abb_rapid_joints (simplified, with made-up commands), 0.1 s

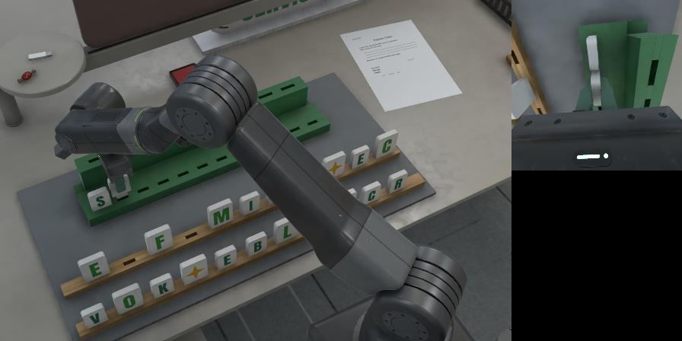R joints -35 61 57 0 61 -56, 626 318 87, 0 0 -100, 100 2 0, 11. Torso joints 438. Base. Camera -278 451 1223, 56 -28 -78, -45 -89 0
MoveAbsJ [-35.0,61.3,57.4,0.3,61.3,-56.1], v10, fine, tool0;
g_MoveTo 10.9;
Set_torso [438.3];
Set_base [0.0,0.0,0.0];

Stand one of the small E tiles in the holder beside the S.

MoveAbsJ [-35.0,61.7,57.5,0.3,60.8,-56.1], v30, fine, tool0;
g_MoveTo 0.0;
Set_base [0.0,0.1,0.0];
